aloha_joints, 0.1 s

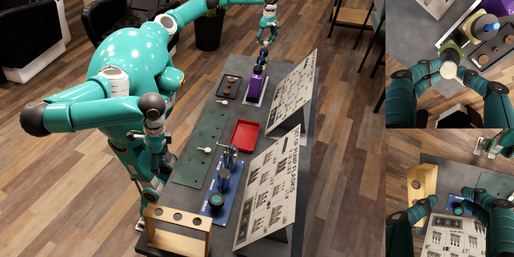R joints 99 121 -78 126 -67 94 102, 269 -434 1093, 0 0 -100, -26 97 0, 36, tips 0 -27 145, 12 26 147, -12 26 147. L joints 68 88 -49 75 -87 98 -133, 461 541 1044, 3 3 -100, -74 -67 -4, 20, tips 0 19 145, 12 -19 146, -12 -18 146. Torso joints 484. Base. Camera 572 -1027 1866, -22 69 -69, 95 31 0
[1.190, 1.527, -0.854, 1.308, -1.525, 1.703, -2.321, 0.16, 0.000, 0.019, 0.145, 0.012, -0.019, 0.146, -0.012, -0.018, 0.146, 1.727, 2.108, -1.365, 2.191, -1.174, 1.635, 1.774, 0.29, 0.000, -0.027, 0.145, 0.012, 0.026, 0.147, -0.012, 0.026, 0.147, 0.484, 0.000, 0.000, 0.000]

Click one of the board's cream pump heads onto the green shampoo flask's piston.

[1.190, 1.527, -0.854, 1.308, -1.525, 1.703, -2.321, 0.06, 0.000, 0.017, 0.144, 0.012, -0.018, 0.146, -0.012, -0.017, 0.146, 1.726, 2.107, -1.366, 2.190, -1.174, 1.634, 1.774, 0.28, 0.000, -0.027, 0.145, 0.012, 0.026, 0.146, -0.012, 0.026, 0.147, 0.484, 0.000, 0.000, 0.000]
